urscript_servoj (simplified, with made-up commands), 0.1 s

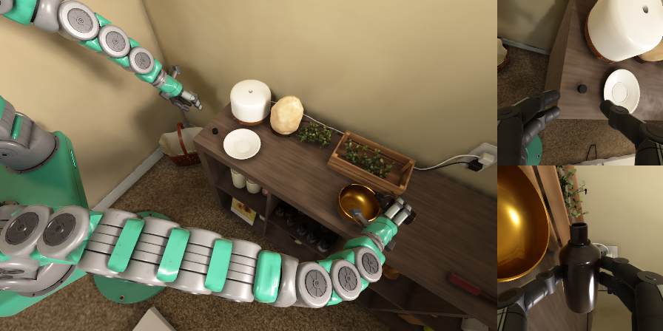R joints 28 28 7 7 -94 -17 79, 943 -618 498, 94 19 -27, 28 -4 96, 39, tips 0 -28 145, 12 28 146, -12 28 146. L joints -12 6 -7 30 49 6 97, 624 49 520, 46 -15 -88, 44 -82 37, 49, tips 0 34 146, 12 -33 147, -12 -33 147. Camera 487 -600 1127, 25 45 -86, 85 -53 -2
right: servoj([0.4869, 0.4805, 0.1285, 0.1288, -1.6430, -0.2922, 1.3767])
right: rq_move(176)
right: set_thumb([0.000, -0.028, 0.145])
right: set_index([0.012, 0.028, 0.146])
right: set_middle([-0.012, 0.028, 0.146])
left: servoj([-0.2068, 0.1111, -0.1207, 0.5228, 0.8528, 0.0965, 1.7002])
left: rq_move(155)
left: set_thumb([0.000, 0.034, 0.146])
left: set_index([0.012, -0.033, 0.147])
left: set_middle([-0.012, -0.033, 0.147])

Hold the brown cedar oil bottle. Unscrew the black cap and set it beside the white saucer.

right: rq_move(206)
right: set_thumb([0.000, -0.004, 0.136])
right: set_index([0.012, 0.008, 0.141])
right: set_middle([-0.012, 0.006, 0.140])
left: rq_move(154)
